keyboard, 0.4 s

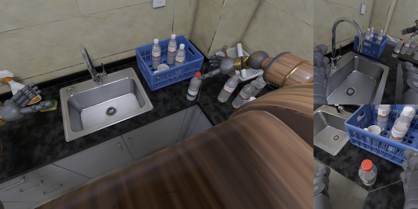R 267 560 597, -67 61 43, 54 0 84, 126, tips 0 -75 145, 23 73 147, 0 73 147, -23 73 147. L -511 528 392, 67 7 74, 75 -11 -66, 126, tips 0 76 145, 23 -74 147, 0 -74 147, -23 -74 147. Camera 1644, 0 83 55, 100 0 0

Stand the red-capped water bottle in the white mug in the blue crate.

R> a9 f57 w9 k1 l2 x27 thumb 0 13 0 index 0 -16 -1 middle 0 -16 -1 ring 0 -16 -1
